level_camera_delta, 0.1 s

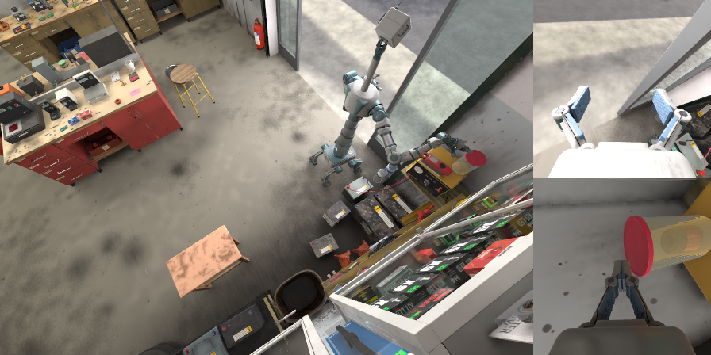R 1279 1493 807, 89 31 -34, -29 95 12, 0. L 1004 1871 1812, 87 50 -2, 8 -17 -98, 96. Base. Camera 2791, -8 91 41, 100 9 0

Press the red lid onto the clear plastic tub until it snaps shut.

R517499494506502517500 L500500500500500500500 B500500500
